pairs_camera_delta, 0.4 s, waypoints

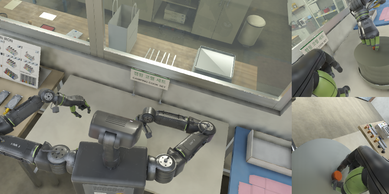R -104 233 1407, -10 61 79, -97 11 -21, 11, tips 16 28 125, 15 64 125, 7 45 62, -10 42 56, -22 41 51. L -328 89 1355, 25 69 68, -89 45 -13, 21, tips 15 -22 124, 15 -71 125, 6 -44 74, -10 -40 66, -21 -39 59. Base. Camera 1441, 9 -61 -78

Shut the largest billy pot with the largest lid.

R: position x=+2 y=-7 z=-10 grip=+9 thumb thumb_x=+0 thumb_y=-6 thumb_z=-1 index index_x=+0 index_y=+6 index_z=+0 middle middle_x=+0 middle_y=-1 middle_z=+7 ring ring_x=+0 ring_y=-2 ring_z=+5 little little_x=+0 little_y=-3 little_z=+4 | L: position x=+0 y=+0 z=+0 rotation rx=+0.0 ry=+0.0 rz=+0.0 thumb thumb_x=+0 thumb_y=+0 thumb_z=+0 index index_x=+0 index_y=+0 index_z=+0 middle middle_x=+0 middle_y=+1 middle_z=-1 ring ring_x=+0 ring_y=+0 ring_z=+0 little little_x=+0 little_y=+0 little_z=+0 | base forward=+0 left=+0 turn_left=+0.0
